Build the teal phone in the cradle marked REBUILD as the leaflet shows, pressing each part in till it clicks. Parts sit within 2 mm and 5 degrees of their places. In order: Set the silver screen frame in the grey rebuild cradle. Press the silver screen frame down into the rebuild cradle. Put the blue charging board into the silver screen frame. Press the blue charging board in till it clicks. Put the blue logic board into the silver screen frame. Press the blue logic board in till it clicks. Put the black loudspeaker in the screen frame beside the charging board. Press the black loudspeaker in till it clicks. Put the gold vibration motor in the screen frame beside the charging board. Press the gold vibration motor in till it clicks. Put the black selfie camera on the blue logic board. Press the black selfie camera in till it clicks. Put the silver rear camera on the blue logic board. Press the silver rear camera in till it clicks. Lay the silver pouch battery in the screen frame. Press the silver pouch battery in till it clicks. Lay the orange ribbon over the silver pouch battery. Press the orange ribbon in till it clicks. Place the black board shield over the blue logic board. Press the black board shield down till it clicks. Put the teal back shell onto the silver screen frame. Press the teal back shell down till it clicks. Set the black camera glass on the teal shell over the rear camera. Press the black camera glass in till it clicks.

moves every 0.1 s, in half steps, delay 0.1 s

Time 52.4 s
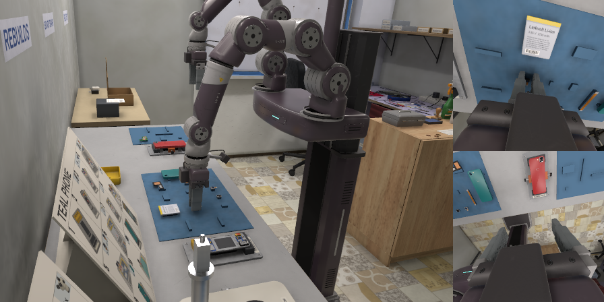C521 R474570588499600500468500595094e527468598 L485636477501600500467500595017e512515487

hold
L502498502500500502497
hold
L502498500500500500497
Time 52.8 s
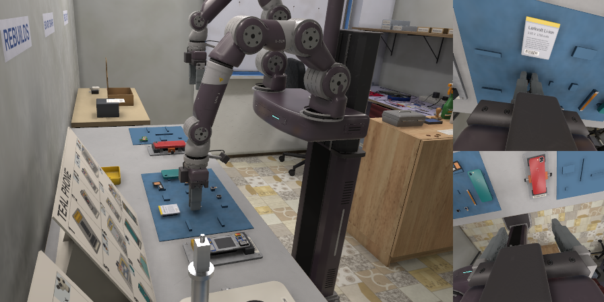C521 R474570588500600500468500595094e527468598 L485636477500600500468500595011e512515487

L502498500
hold
L502496502
L502486500
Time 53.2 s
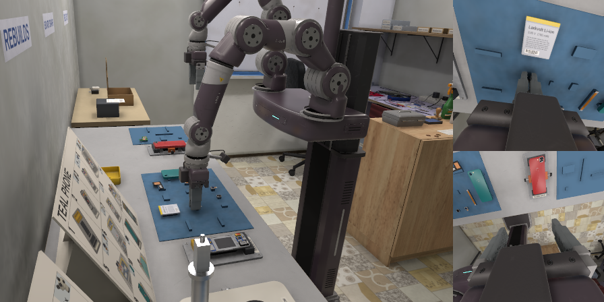C521 R474570588500600500468500595094e527468598 L485636476500600500468500595007e512515487

L501476496
L505470479
L506468457500498500500
L509474434
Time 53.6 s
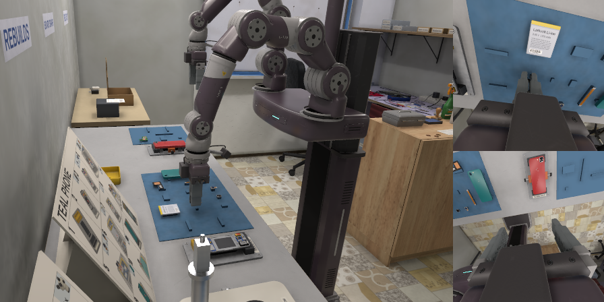C521 R474570588500600500468500595094e527468598 L485631474500600500468500595007e514512486

L511482418
L514488409
L514492407
L512496408
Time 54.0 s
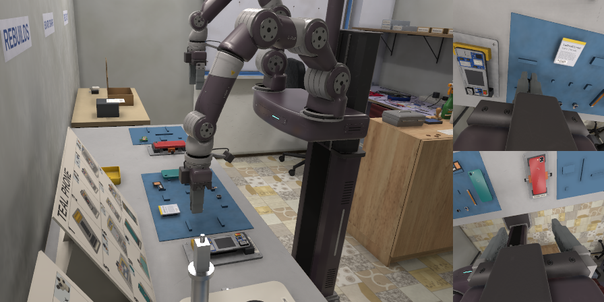C521 R474570588500600500468500595094e527468598 L487627455500600501467499595007e518511477

L512502410
L514504409
L514506413
L510506428
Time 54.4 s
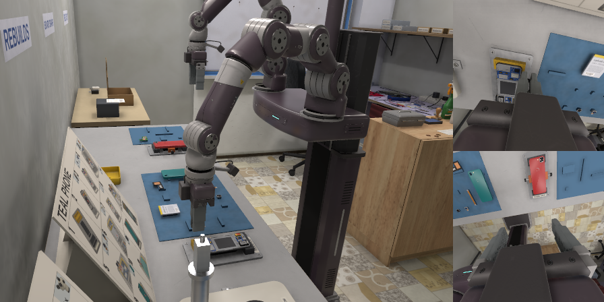C521 R474570588499600500468500595094e527468598 L489628435500600501467499595007e522516465

L507506445
L504502469
hold
hold
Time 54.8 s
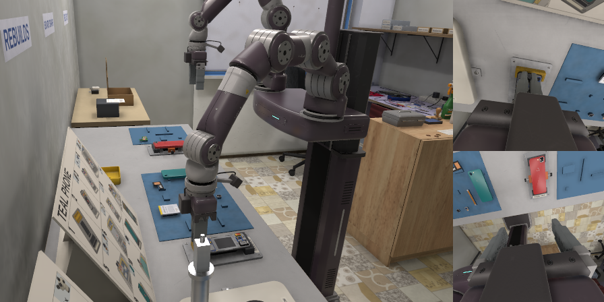C521 R474570587499600500468500595094e527468598 L490629425500600501467499595007e524521459

hold
hold
L502508502
L500514502
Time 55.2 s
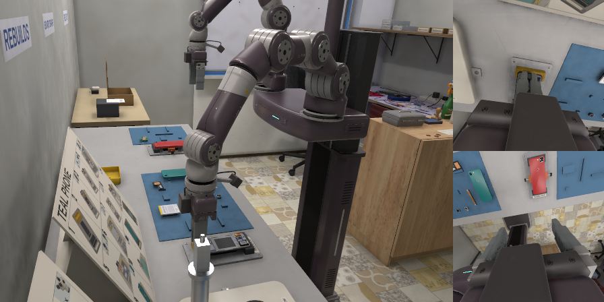C521 R474570588499600500468500595094e527468598 L490629425500600501467499595007e524521459

L500512502
L500506502
L502504502
L502502502500500500505
